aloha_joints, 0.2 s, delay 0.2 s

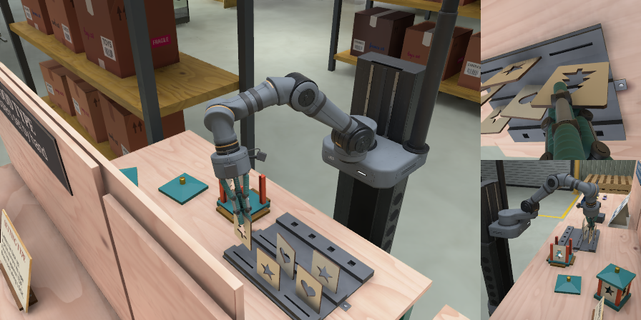R joints -29 44 40 63 -9 97 -72, 639 56 157, 3 35 -94, 40 -87 -31, 9. Torso joints 730. Base. Camera 1196 726 914, -53 -65 -54, -76 64 -3
[-0.498, 0.774, 0.702, 1.103, -0.158, 1.693, -1.262, 0.07, 0.730, 0.000, 0.000, 0.000]

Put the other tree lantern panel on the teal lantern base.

[-0.672, 1.056, 0.526, 1.272, -0.173, 1.587, -0.905, 0.00, 0.729, 0.000, 0.000, 0.000]
